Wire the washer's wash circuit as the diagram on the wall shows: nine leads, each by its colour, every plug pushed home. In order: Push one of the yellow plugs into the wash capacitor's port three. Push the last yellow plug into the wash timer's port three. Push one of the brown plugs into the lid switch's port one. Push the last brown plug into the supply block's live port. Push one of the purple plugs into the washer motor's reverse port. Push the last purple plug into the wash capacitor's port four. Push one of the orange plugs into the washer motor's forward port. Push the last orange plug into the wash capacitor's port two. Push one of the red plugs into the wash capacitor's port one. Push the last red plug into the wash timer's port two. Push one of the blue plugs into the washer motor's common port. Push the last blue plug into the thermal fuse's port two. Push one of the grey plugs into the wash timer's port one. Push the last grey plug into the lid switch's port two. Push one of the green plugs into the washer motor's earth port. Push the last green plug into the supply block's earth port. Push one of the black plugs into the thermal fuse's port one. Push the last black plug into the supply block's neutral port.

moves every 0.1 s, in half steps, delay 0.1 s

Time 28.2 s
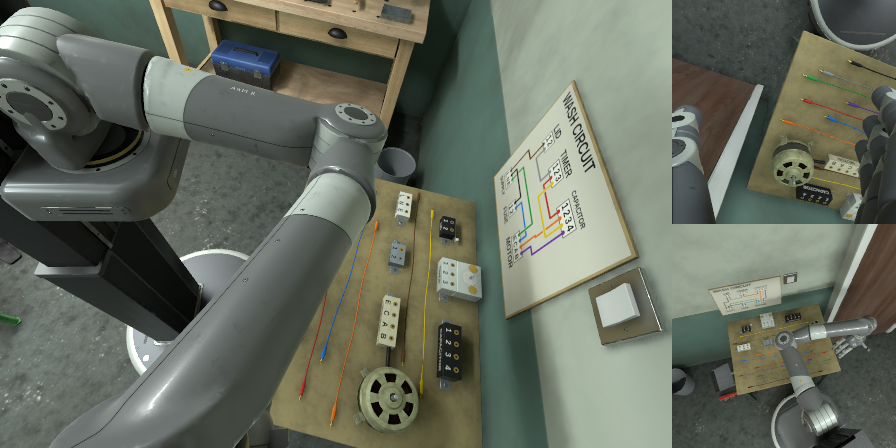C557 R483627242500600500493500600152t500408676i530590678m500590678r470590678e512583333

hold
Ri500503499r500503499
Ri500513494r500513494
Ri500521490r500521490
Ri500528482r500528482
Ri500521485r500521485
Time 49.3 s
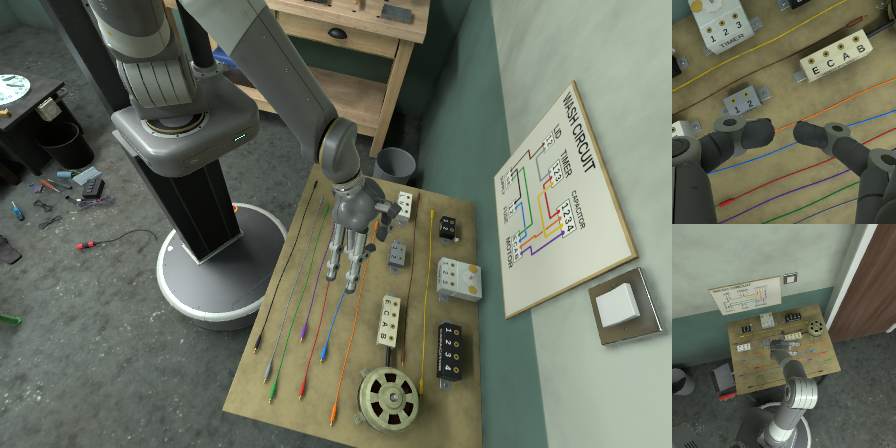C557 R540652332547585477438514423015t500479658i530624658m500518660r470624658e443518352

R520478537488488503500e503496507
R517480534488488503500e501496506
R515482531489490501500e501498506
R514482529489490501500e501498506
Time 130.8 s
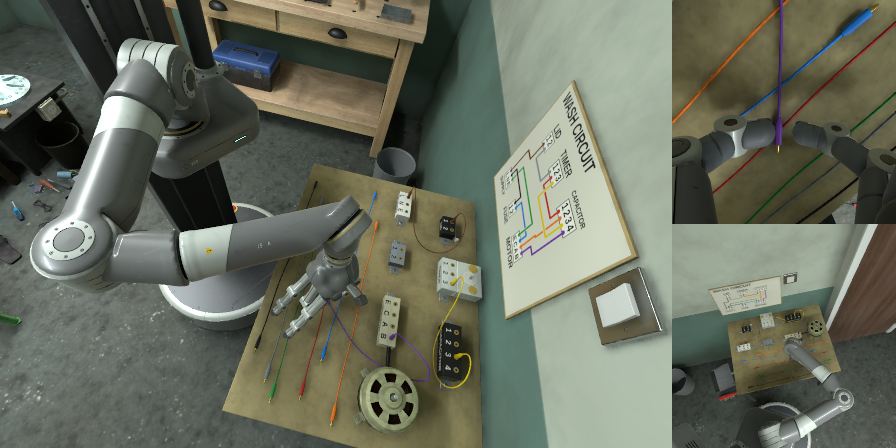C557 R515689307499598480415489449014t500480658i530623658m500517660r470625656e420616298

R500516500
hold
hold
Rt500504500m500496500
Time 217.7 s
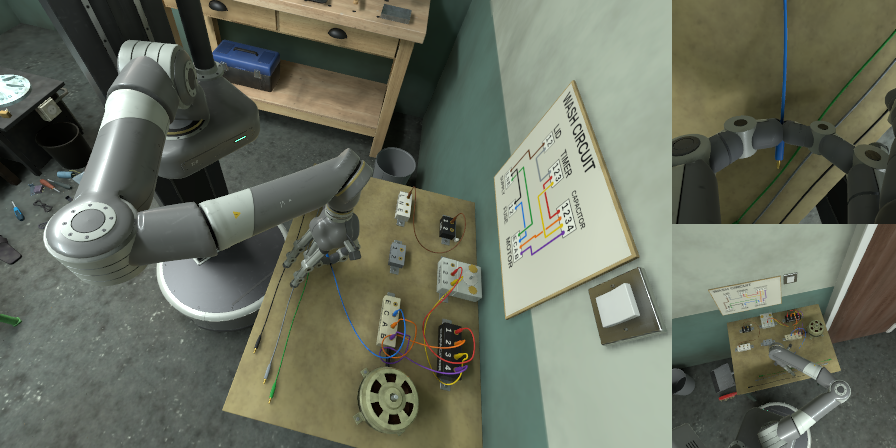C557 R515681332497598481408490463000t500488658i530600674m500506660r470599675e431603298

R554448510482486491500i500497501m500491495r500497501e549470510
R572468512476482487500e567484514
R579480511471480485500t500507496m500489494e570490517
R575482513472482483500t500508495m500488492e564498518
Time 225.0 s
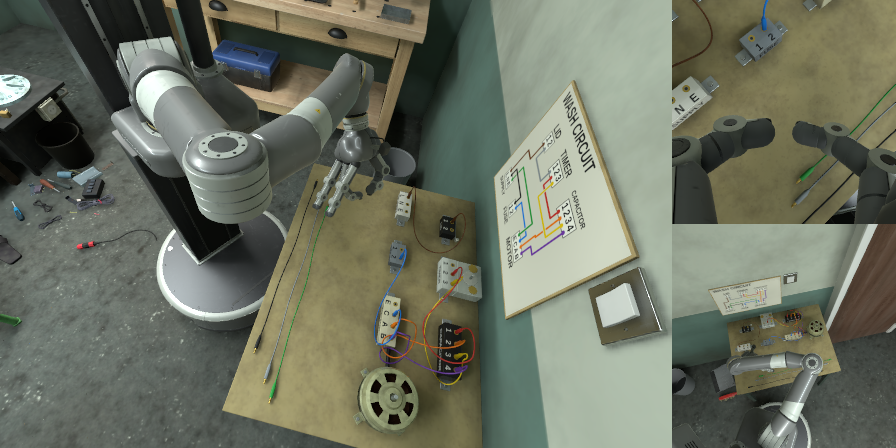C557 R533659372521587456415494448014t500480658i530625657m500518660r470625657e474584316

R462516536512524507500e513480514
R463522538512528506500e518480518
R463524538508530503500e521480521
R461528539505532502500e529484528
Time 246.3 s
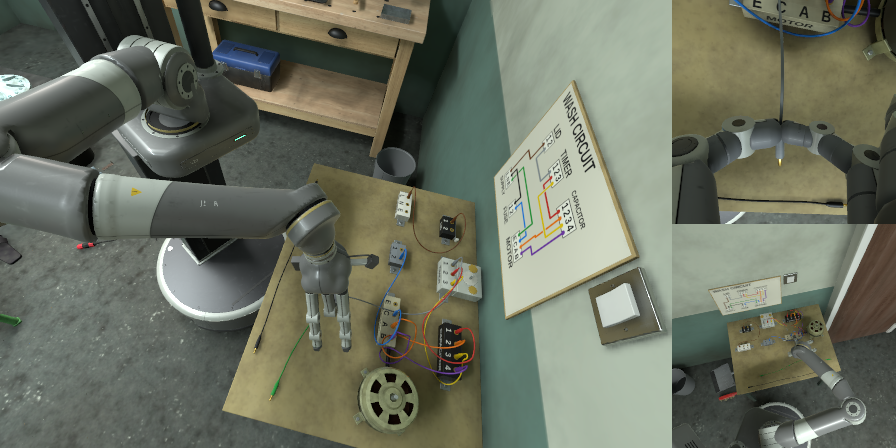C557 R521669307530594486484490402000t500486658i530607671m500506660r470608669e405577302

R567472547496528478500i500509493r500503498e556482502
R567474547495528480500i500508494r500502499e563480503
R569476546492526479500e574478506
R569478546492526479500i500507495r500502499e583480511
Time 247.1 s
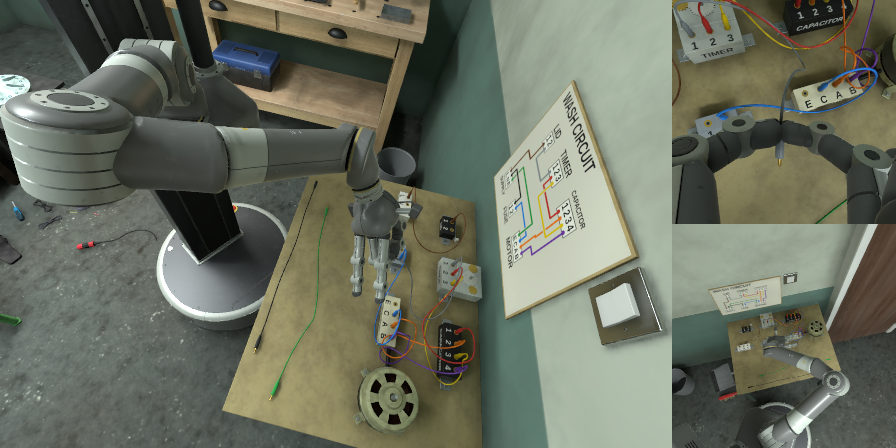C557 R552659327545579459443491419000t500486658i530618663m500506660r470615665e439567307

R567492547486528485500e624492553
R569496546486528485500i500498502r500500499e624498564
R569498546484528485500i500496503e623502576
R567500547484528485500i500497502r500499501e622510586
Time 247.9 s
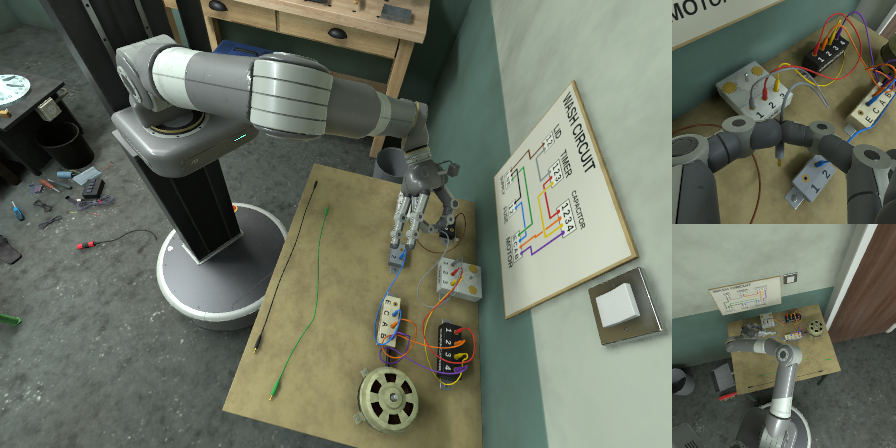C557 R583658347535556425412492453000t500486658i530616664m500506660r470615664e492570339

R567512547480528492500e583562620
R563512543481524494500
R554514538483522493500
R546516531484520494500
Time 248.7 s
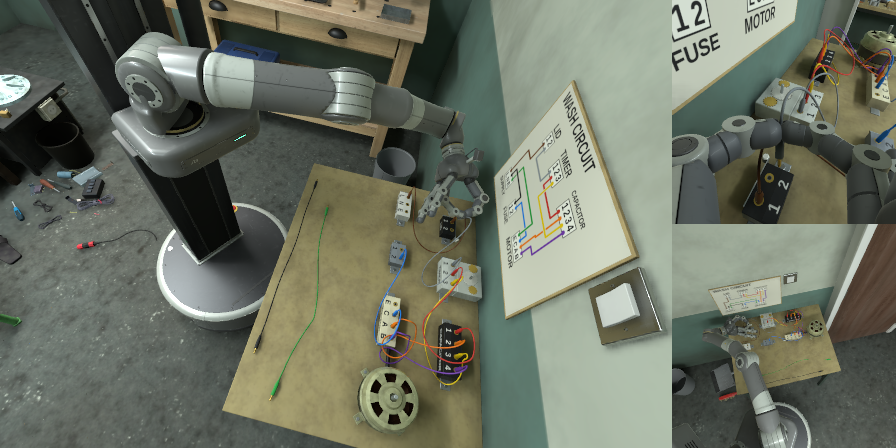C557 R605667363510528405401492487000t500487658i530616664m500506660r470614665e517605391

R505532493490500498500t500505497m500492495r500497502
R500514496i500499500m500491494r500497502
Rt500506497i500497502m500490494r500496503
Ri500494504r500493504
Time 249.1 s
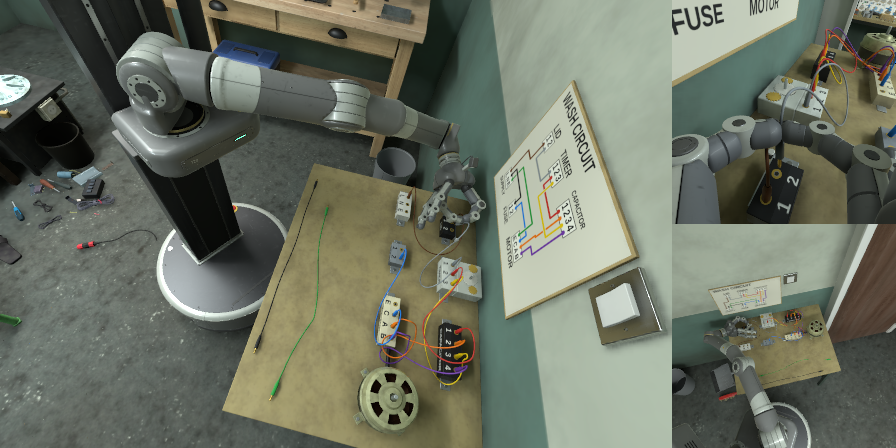C557 R606671362511524403401493487000t500487658i530612666m500506660r470611667e516612395

Ri500492505m500491495r500492505
Ri500492505r500492505
R502508499i500492505r500492504
R504522498i500492504r500492504
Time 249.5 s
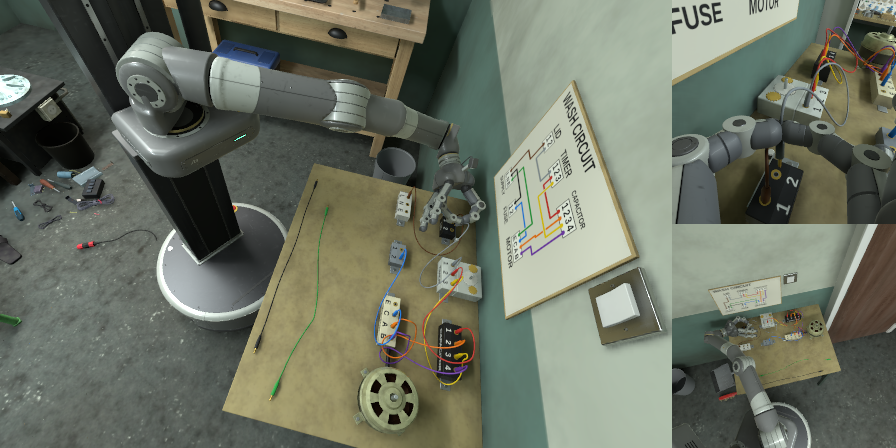C557 R606671362511524404401493487000t500487658i530604671m500506660r470603672e516612394

R503528496i500493503
R501524493i500495502r500496502
R499518494i500497502
R500510500i500498501r500498501
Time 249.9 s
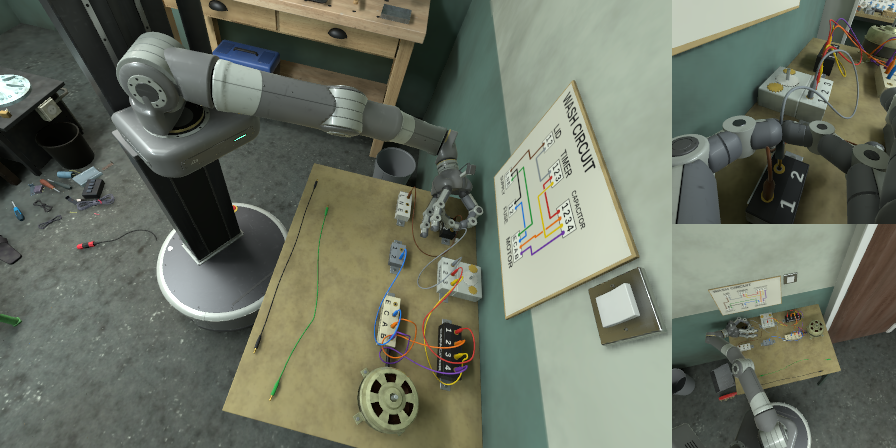C557 R607677360510524404401493487000t500487658i530596675m500506660r470596676e516617397

R498506510
R494504519m500490494
R492506524t500508496m500488493
R492508530t500509495m500486491
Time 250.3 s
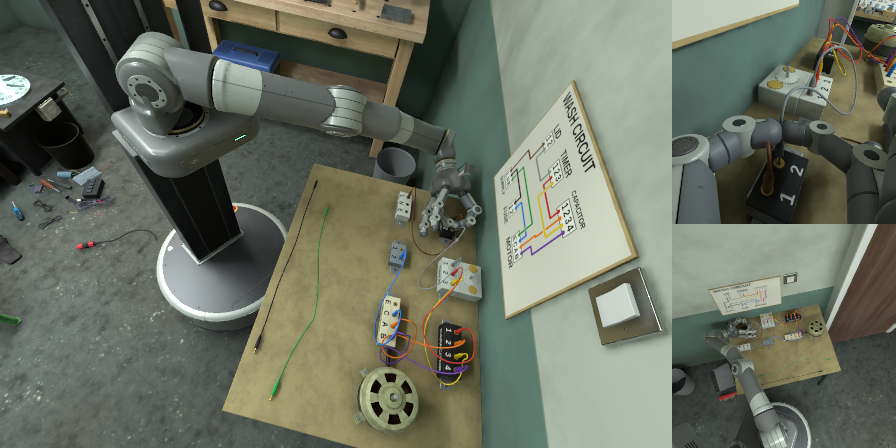C557 R606677362511524403401493487000t500486658i530595676m500506661r470595676e516617398

R493512528t500511493m500484489
R496512515t500512492m500482487
R497512508t500514491m500480486
hold
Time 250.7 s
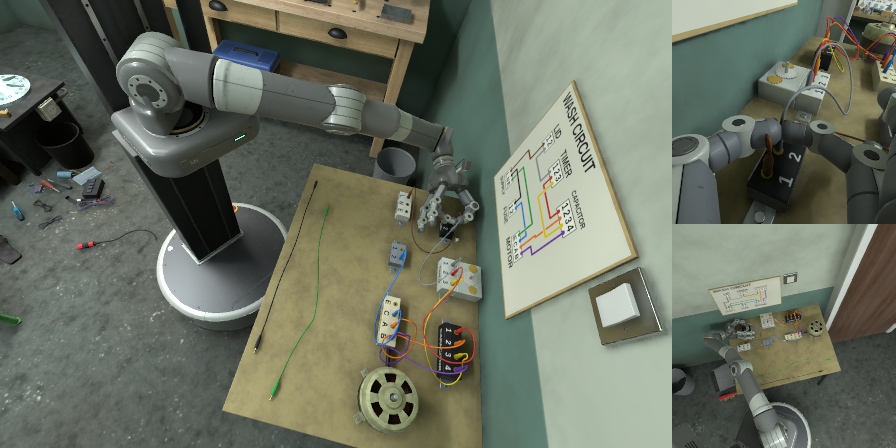C557 R605677365511523403401493488000t500486659i530595676m500506661r470595676e515618400

hold
hold
R497518508t500517488m500475481
R495526509m500474481
R495532509t500518488m500474480
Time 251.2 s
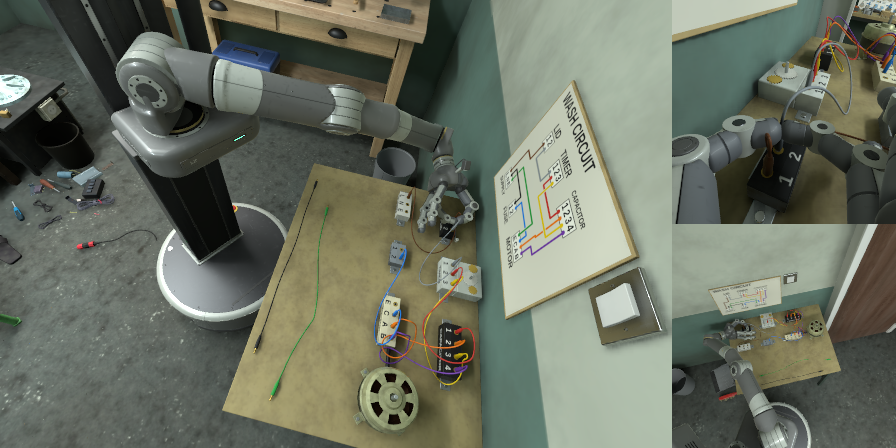C557 R605678366511523403401493488000t500486659i530595676m500506661r470595676e515619401

R497536508m500473480
hold
hold
R496514511
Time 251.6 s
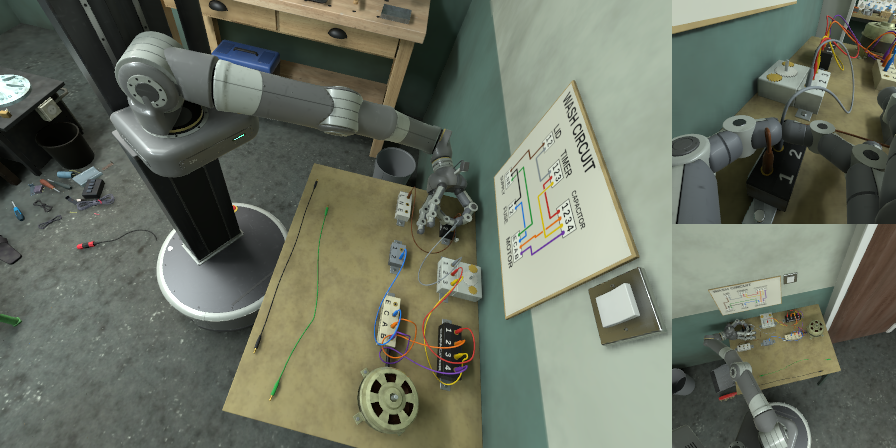C557 R605679365511522403401494488000t500487659i530595676m500506661r470595676e515621402

R496500511t500517488m500474481
R498496510t500512491i500508496m500483486r500508496
Rt500501496i500520489m500499494r500517491
Rt500494498i500519489m500511498r500522487
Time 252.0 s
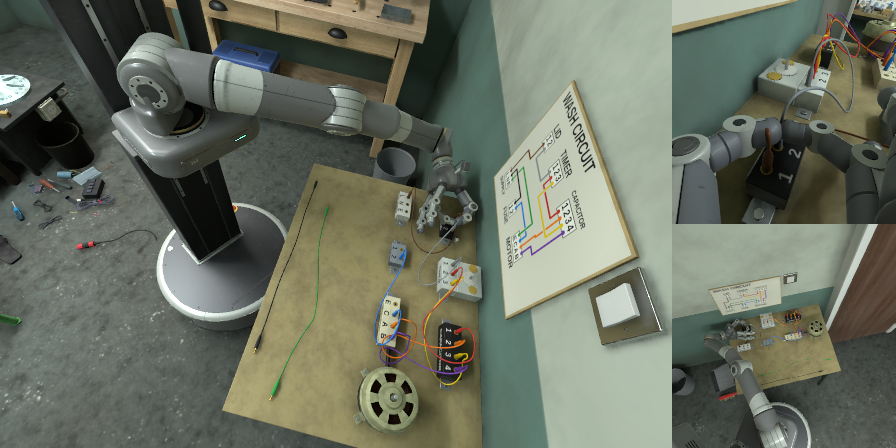C557 R605678366511524403401493487000t500486660i530596676m500506662r470596676e515618400

Rt500493498i500520487m500513499r500520487
Rt500493499i500515489m500513501r500515489
R498500501t500495499m500506501r500509492
R498500496
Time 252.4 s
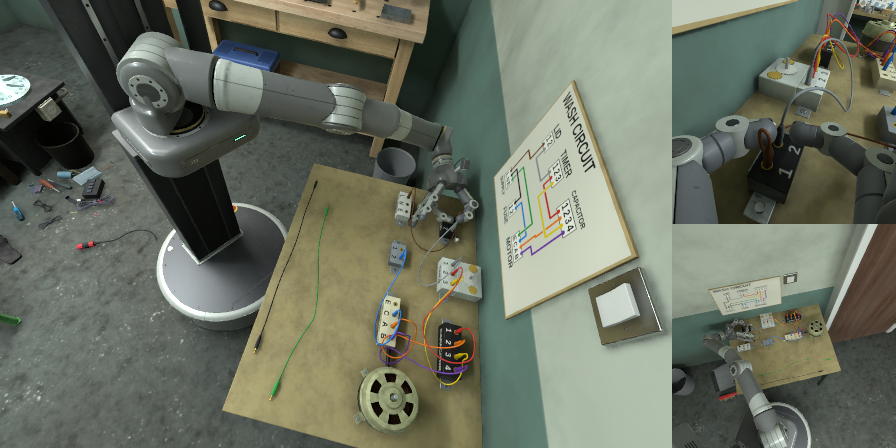C557 R605678367511524404401493487015t500480658i530622659m500518660r470622660e515618400

R498496501i500502498m500499500r500503497
R498480519504500500500r500503497
R493460537509500500500t500501500r500503497e507460488
R483440542516502501500i500503497r500503497
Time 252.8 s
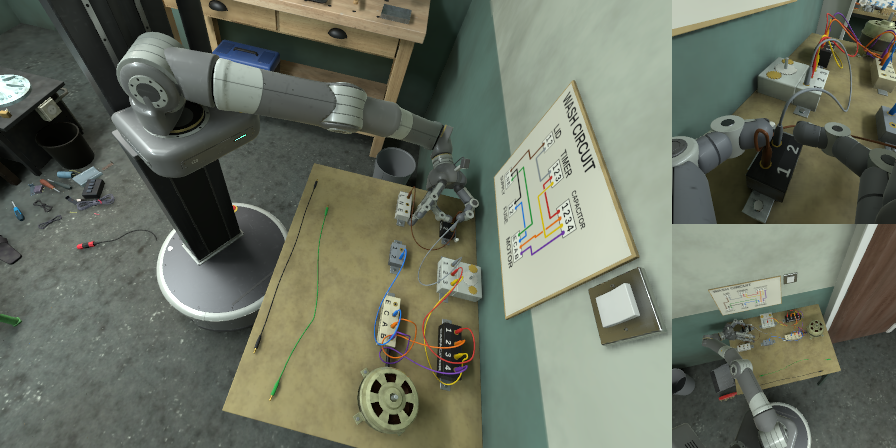C557 R605677368511526404401493487017t500477658i530623659m500518660r470620661e516615399

R467432538526504503500t500503499r500503497
R447436528528504502500t500506496r500503497
R425458523530506503500t500506497r500503497
R414476511533508504500t500503499
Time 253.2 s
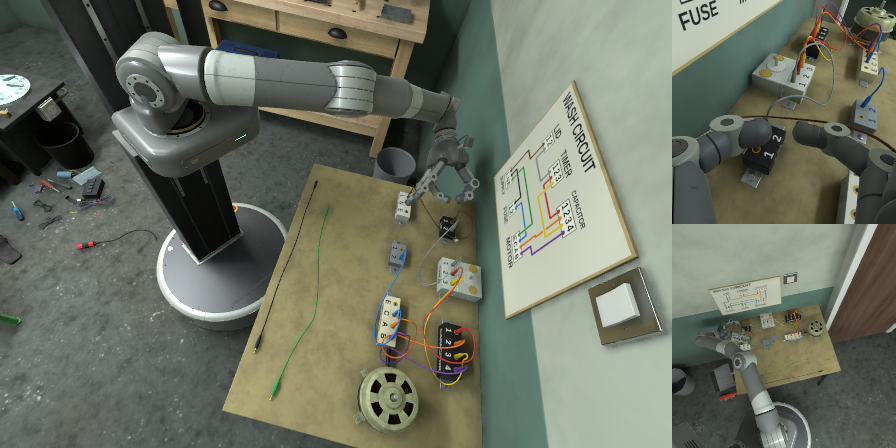C557 R597664376509541409401494487016t500478658i530623659m500518660r470618663e516595389

R407476510536510505500t500501500e466408416
R398476510538512504500r500506494e461422415
R397482508536512505500r500508492e455432417
R398490510534512506500r500513489e454442424
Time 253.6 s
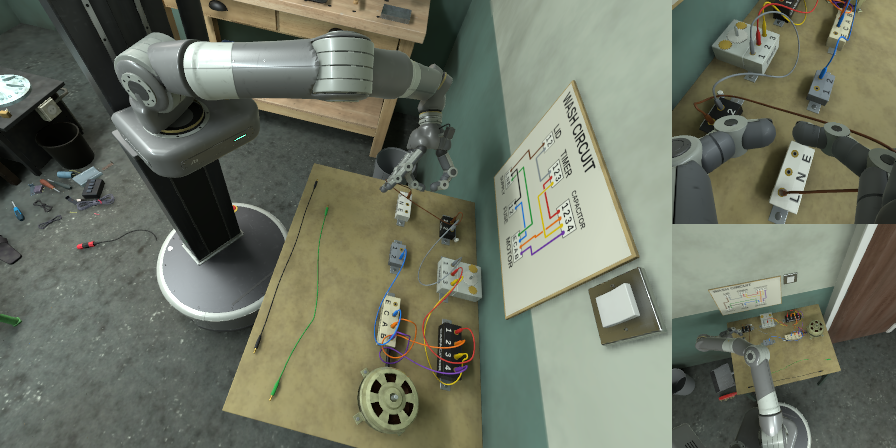C557 R577660380505563423401495490014t500480658i530623659m500518660r470613666e509575370

R392496510532510507500r500522482e452452428
R385502511529506510500r500532474e453464430
R381510511528504511500r500535472e453476431
R401526510525508506500r500507493e459490438
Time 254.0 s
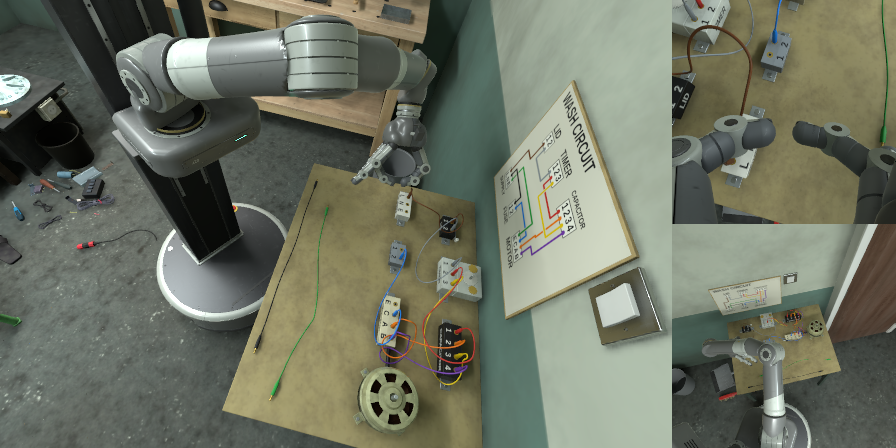C557 R555660382499579439400497498014t500480658i530622659m500518660r470617664e499564355

R406540512522512505500r500503497e465502446
R402542514520512504500r500501499e470508452
R400544513517512503500e473512453
R404546513516512501500r500503497e473516453
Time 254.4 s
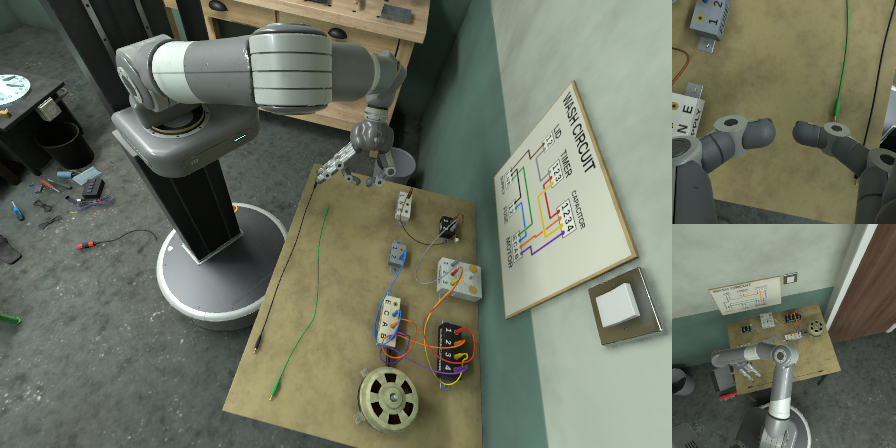C557 R533667386495588452400496504014t500480658i530622659m500518660r470621660e491563342

R406546512516512501500r500505496e471518454
R428532508512510501500e479518466
R469514504e491512482
R496504500503502501500r500501499e497506495
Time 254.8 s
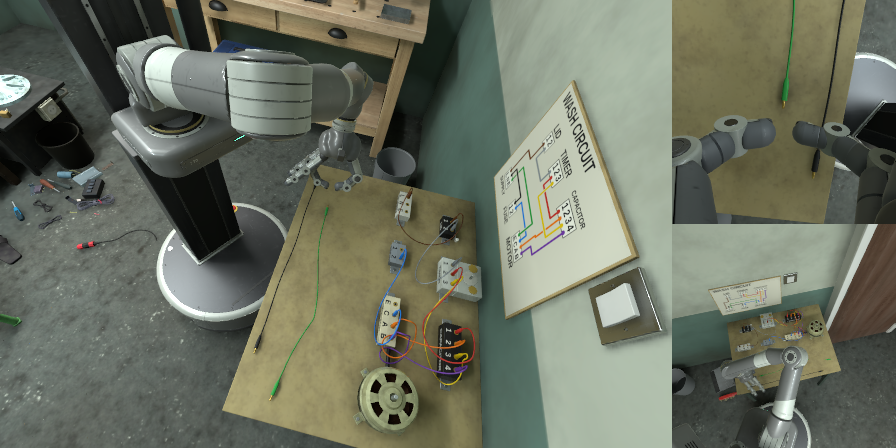C557 R514676388492592462401496511014t500480658i530622659m500518660r470624658e486566334

Re497500499
hold
hold
R498514479510500502500e475506472
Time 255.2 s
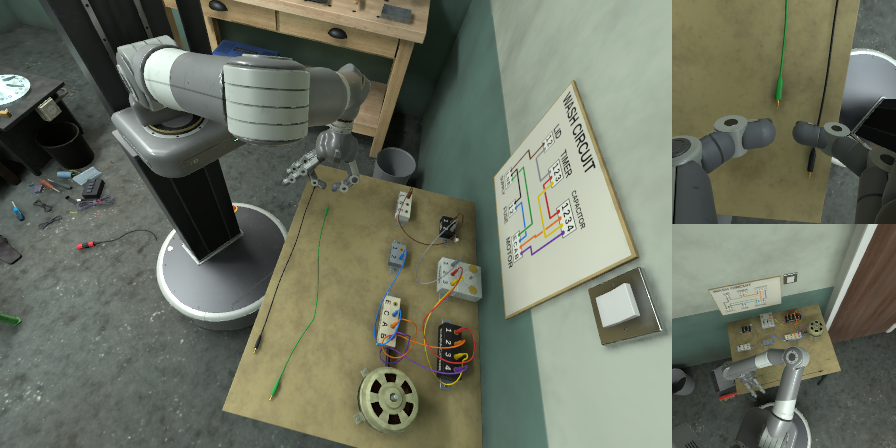C557 R513676388491593463401495512014t500480658i530622659m500518660r470625657e485567333

R494540443524498504500e431510431
R491552431531498505500e416526418
R493548444526498503500e427544427
R496544469514498502500e459548453
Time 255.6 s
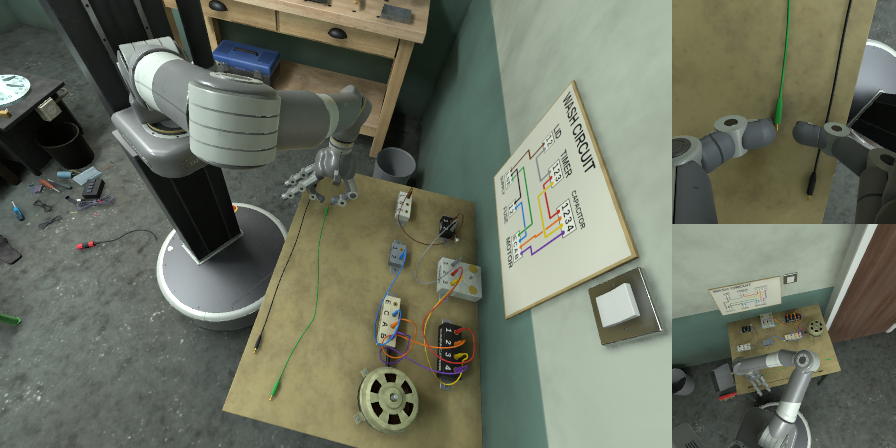C557 R512684379489597477401491510014t500480658i530622659m500518660r470625657e474570321

R499540489e489538477
R502526499502500499500
R500510500
R497502499
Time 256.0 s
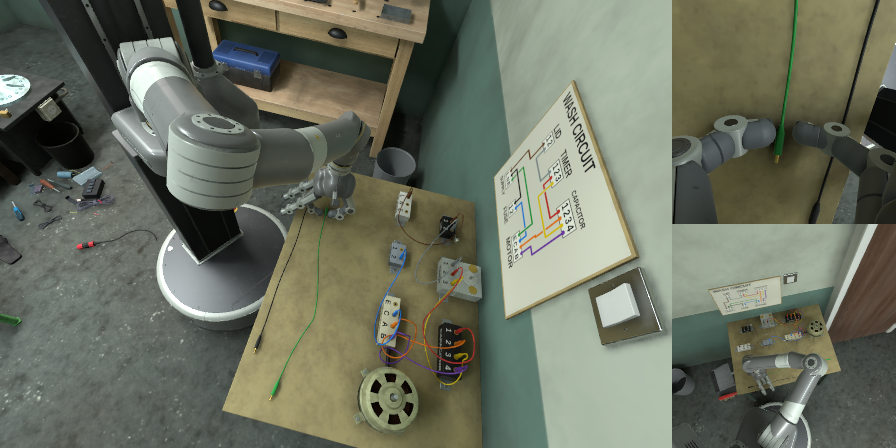C557 R512692375488598484401489509013t500481657i530622659m500518660r470625657e469578315

Rt500499501i500502498m500499500
Rt500504501m500495500
hold
Rm500495500
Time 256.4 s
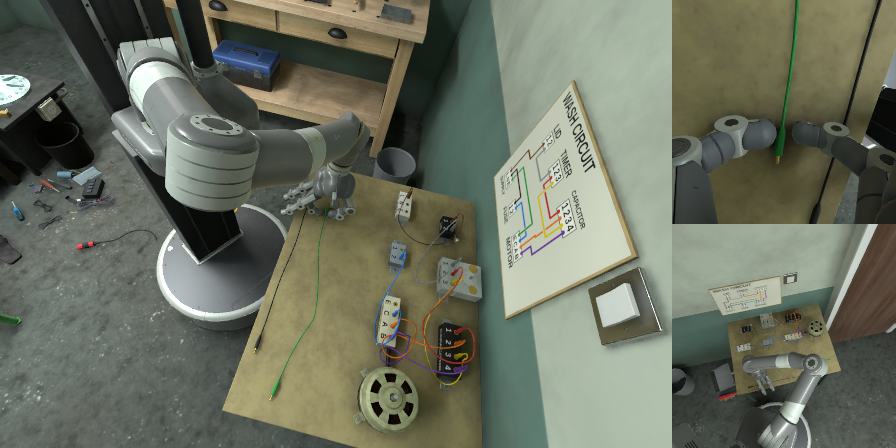C557 R512692375488598484401490509012t500481657i530622660m500517660r470625657e469578315

Rt500503501m500495500
Rt500503501m500495500
Rt500503501m500495500
Rt500503501m500496500
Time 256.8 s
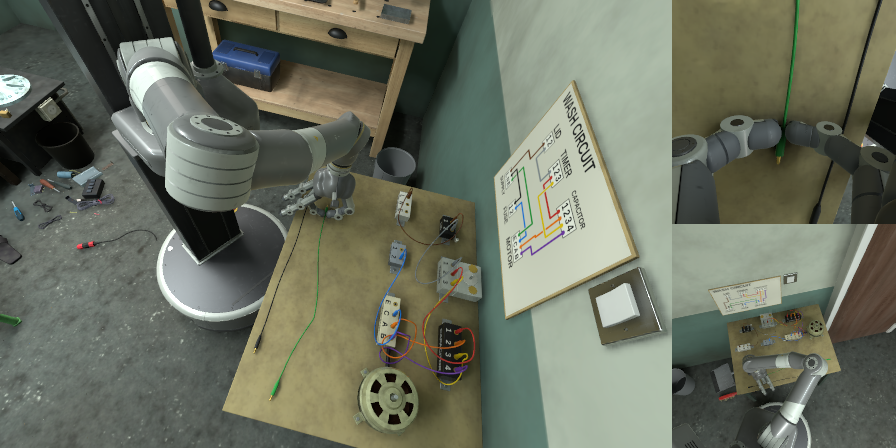C557 R512692375488598484401490509001t500486657i530621660m500511660r470625657e469578315

Rt500501499m500496497r500499501
Rt500505496i500499501m500489493r500495505
Rt500509493i500495504m500483488r500493506
R498494501t500510494i500492506r500492507
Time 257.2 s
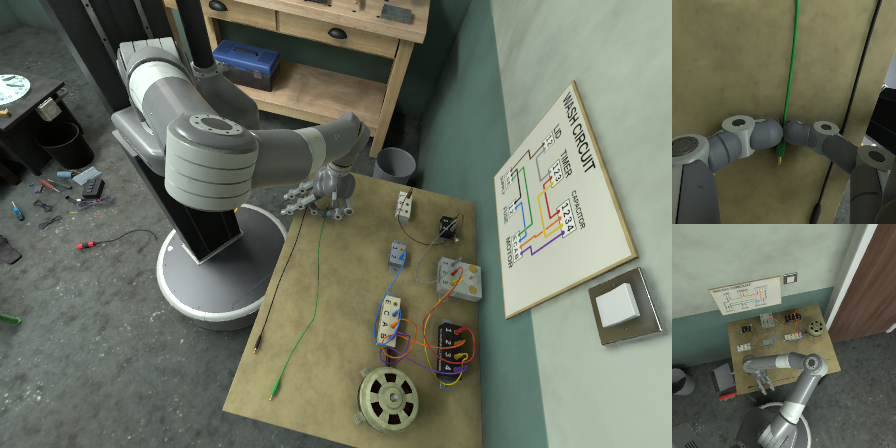C557 R512692375488598484401490509000t500487657i530621660m500508659r470624658e469578315

R500480500t500508496i500492506m500487492r500491507
R500462500t500506498i500493505m500490495
R500448500t500503499i500494504m500494497r500498501e485462505
R500458500t500502500i500498501m500496499r500502498e485472501
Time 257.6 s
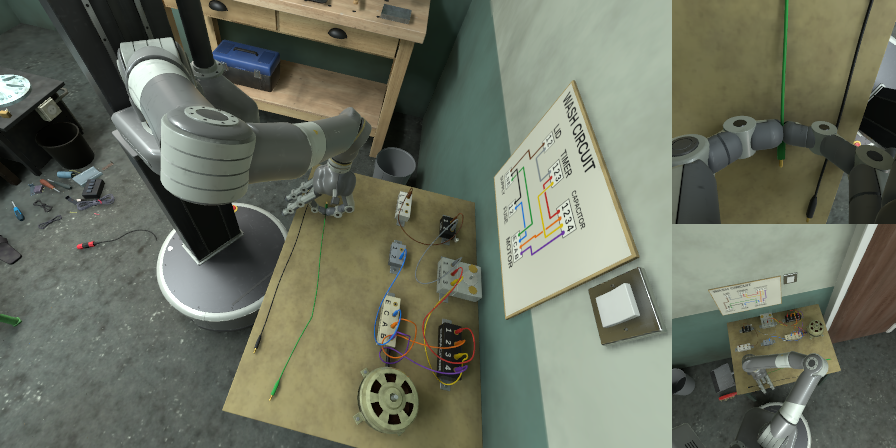C557 R512687375488598484401489509000t500488657i530613667m500507659r470613667e468574315

R500482500t500502499i500501499m500496498e497490504
Ri500503497r500501499
Ri500504497
Rr500500499
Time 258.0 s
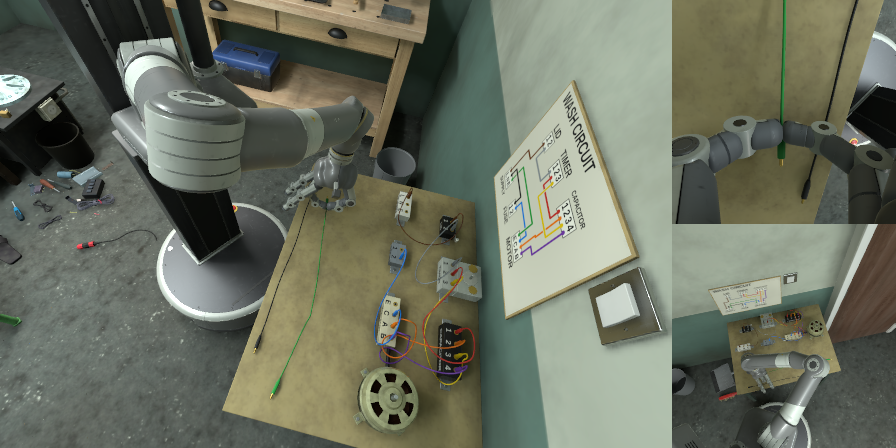C557 R512682375488598484401489509000t500487657i530611668m500507660r470614665e466571316

R499472494496500500500i500503498r500501499
R498428487491498500500e482438518
R497404479483494502500e476414529
R495402467474490501500e482406546
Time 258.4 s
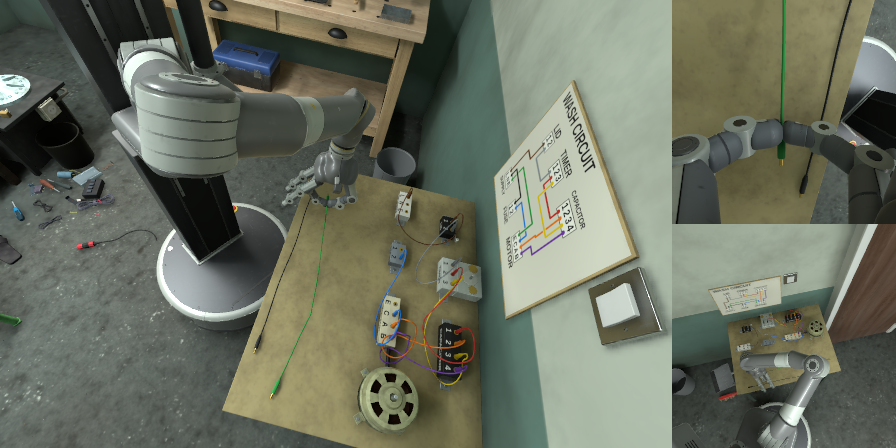C557 R512674373488597480401490508000t500487657i530614665m500507660r470614665e464564318

R499402461470490501500e479406553
R498402459468490502500e477410558
R495404458465490501500e474416561
R497404457465490501500e470422561
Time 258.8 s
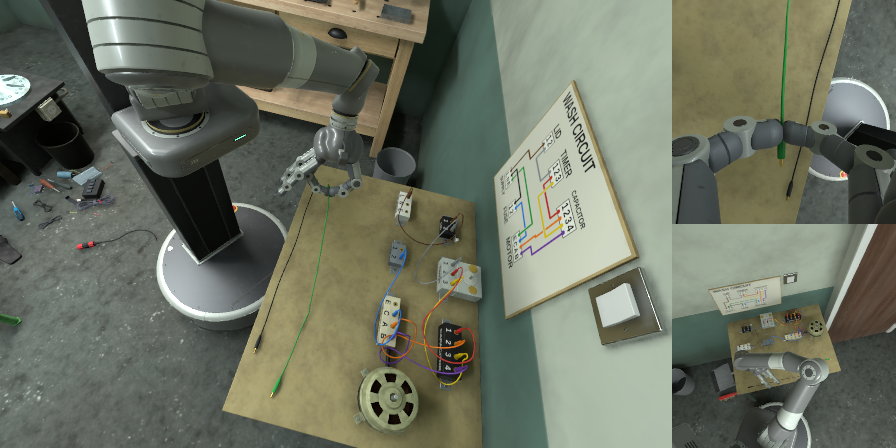C557 R511652365490591460400491503000t500487657i530615665m500507660r470615665e458544328

R497402457467490500500e462428559
R497402457467490500500e458434556
R494402456469490500500e451444550
R496404455472490498500e442454541
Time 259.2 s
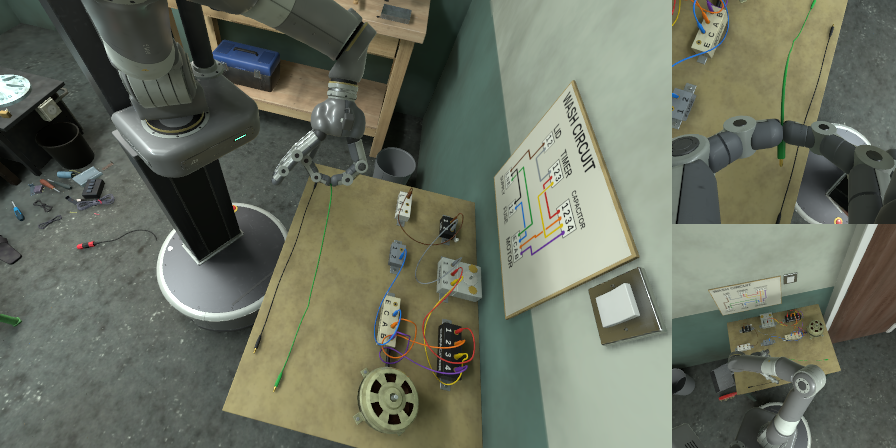C557 R510630355495578438400491497000t500487657i530615665m500507660r470615665e449528340

R496404455477492498500e440464531
R496402455481494498500e438474519
R497402457486496498500e438484506
R496402455488498499500e438494497
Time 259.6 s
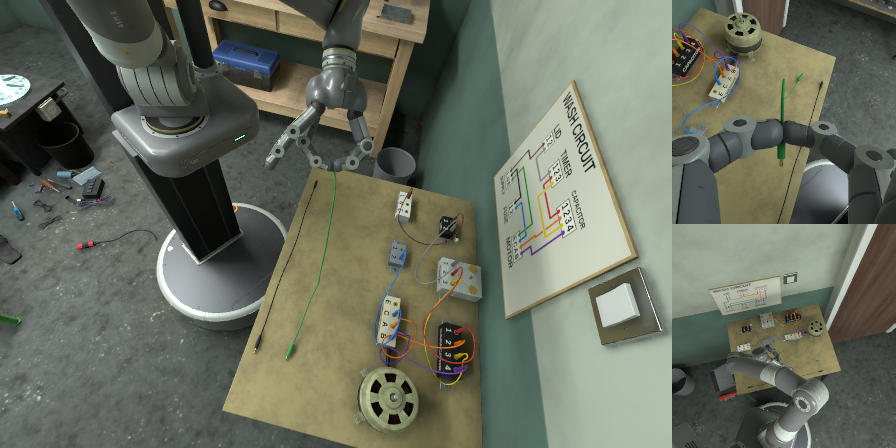C557 R510608345501567426401492491000t500487657i530615665m500507660r470615665e435520346

R496402455493498499500e442502490
R496402455496498500500e446506486
R497416457497498499500e459508484
R501438462497498499500e472510484
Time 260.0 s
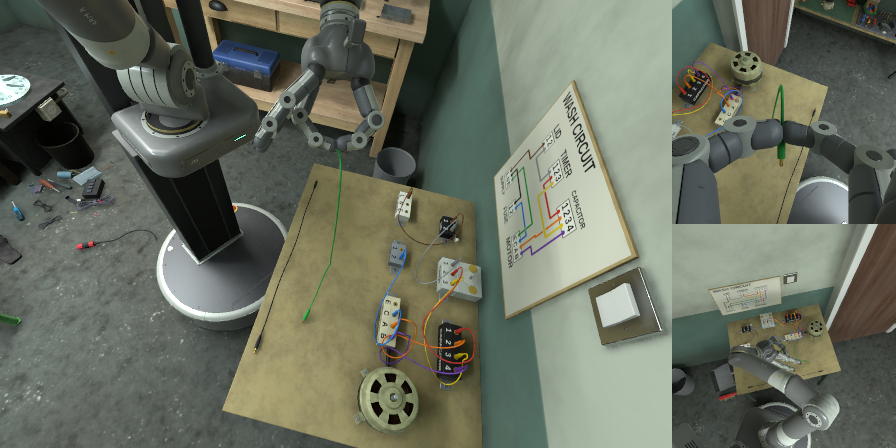C557 R509587336504563423401493489000t500487657i530615665m500507660r470615665e422521343

R505472469496496500500
R508510476493494499500
R511544481493494499500
R515572486493492499500e528522471
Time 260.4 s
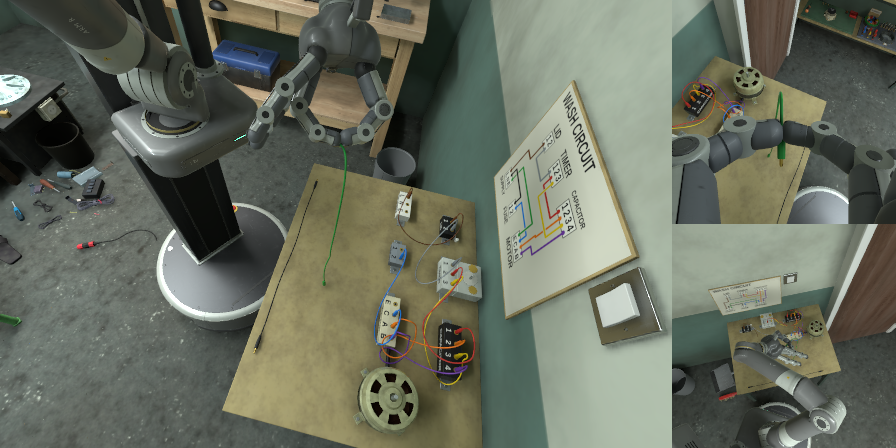C557 R510580329507562421401493486000t500487657i530615665m500507660r470615665e418524339

R525586488492490497500e542528464
R533590486492490497500e551532464
R540590483492490497500e558540463
R549588478492488497500e562548459
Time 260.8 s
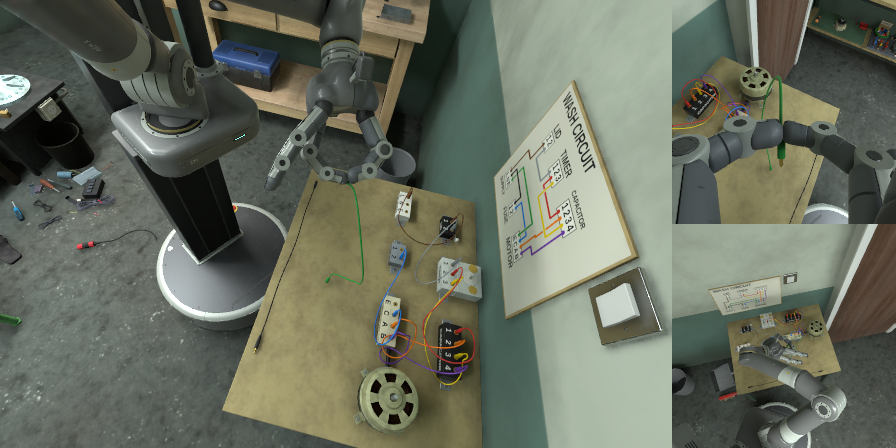C557 R515598325512556418402493481000t500487657i530615665m500507660r470615665e427529332

R555586476492486497500e565558455
R557586475492486497500e562566454
R558586474492486497500e560574455
R558586474492488497500e557580457
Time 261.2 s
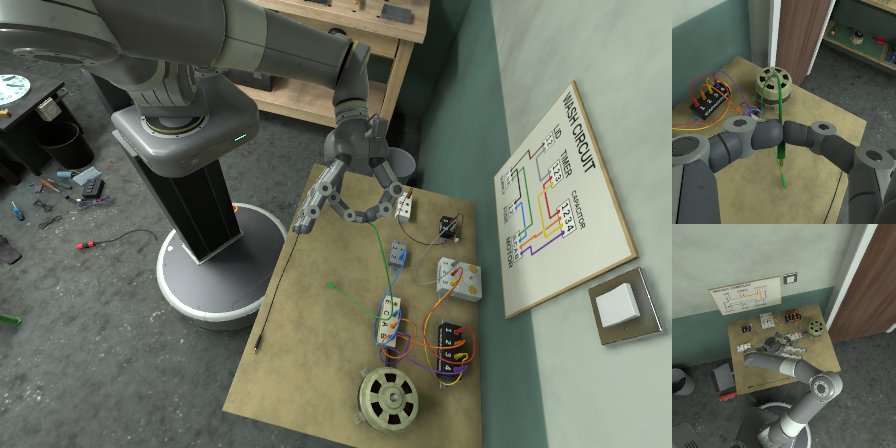C557 R529619319521550416404492471000t500487657i530615665m500507660r470615665e445545321

R558586472494488496500e552588461
R558586472493486495500e542590462
R556586473491486495500e539592466
R558586474491486495500e535594472
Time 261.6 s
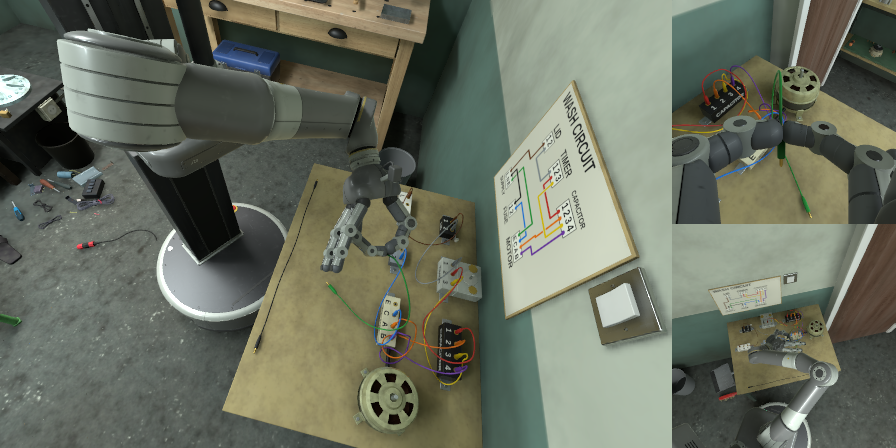C557 R540636314529545415407492465000t500487657i530615665m500507660r470615665e454559315

R558584474490488494500e532588478
R554580474488488494500e531582487
R547574477488490493500e533574495
R537570480487492491500e531566500
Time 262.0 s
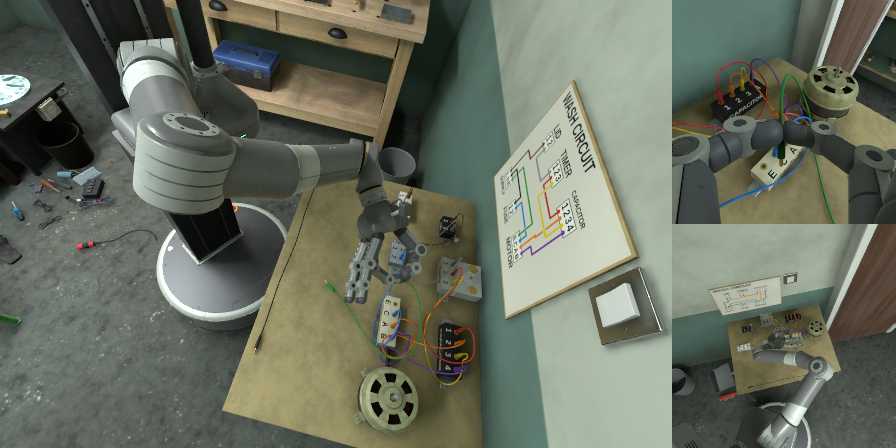C557 R553654308537537415410492457000t500487657i530615665m500507660r470615665e463578312

R523566482487494491500e526558503
R511562486488496493500e521558503
R505542491491498495500
R501518497
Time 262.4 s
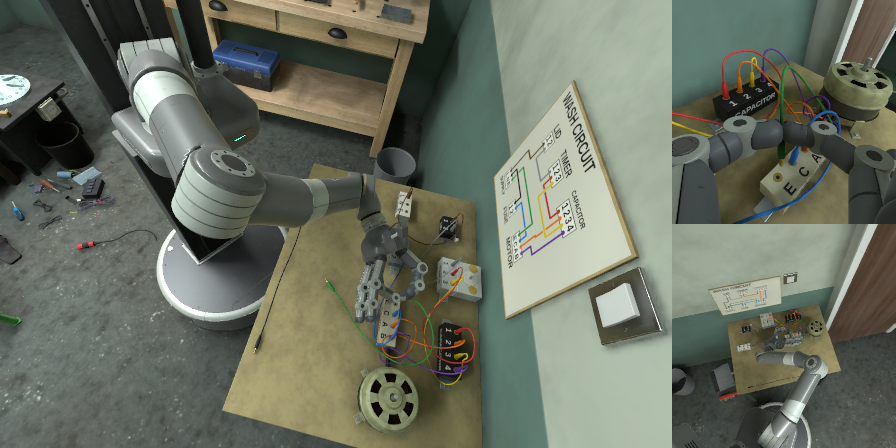C557 R559670304543525413411493454000t500487657i530615665m500507660r470615665e470594312

hold
R497500499500500500500
R499500498
hold
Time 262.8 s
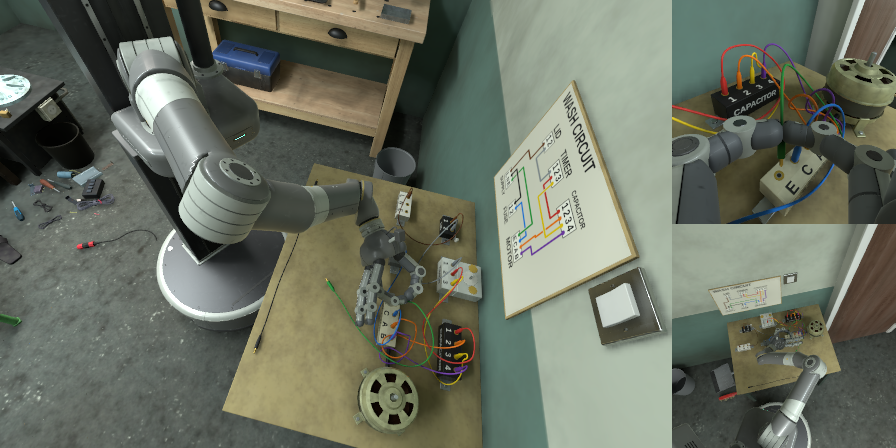C557 R559671304543524413411493454000t500487657i530615665m500507660r470615665e470594312

R500500500
R501512502
R502524504
R502526499
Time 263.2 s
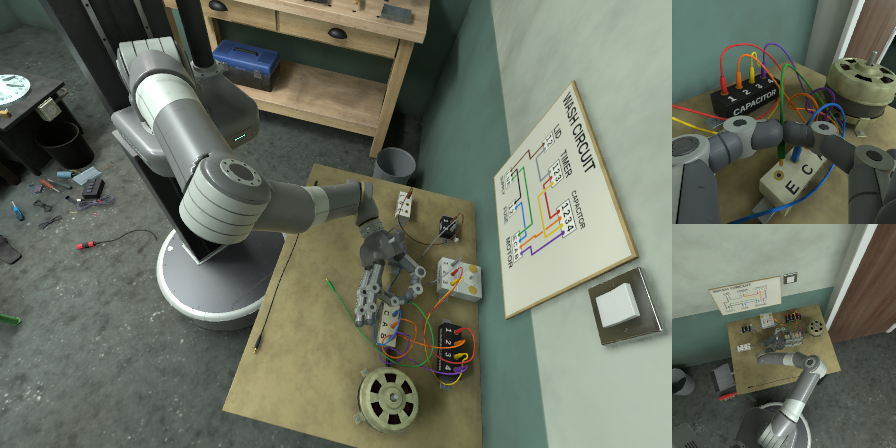C557 R559673304543524413411493454000t500487657i530615665m500507660r470615665e471596313

R501522493
R499514494
R496508502
R492504511
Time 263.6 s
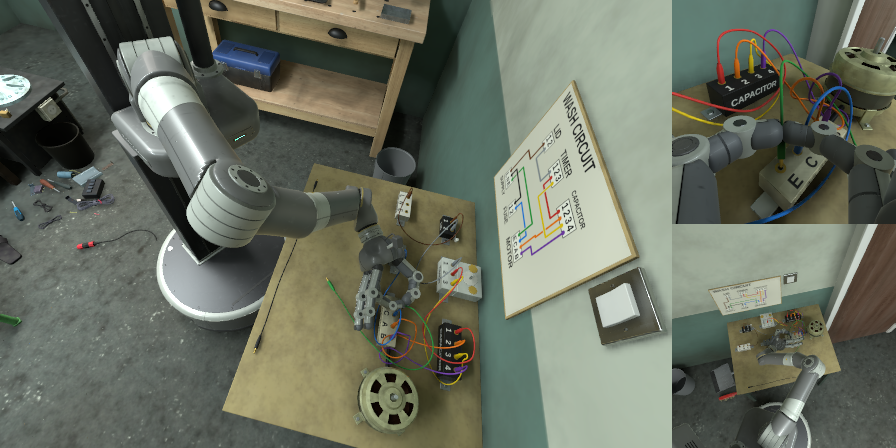C557 R560677303543524413411493454000t500487657i530615665m500507660r470615665e472598313

R486504518500500500500
R483506519
R483508519
R488508512
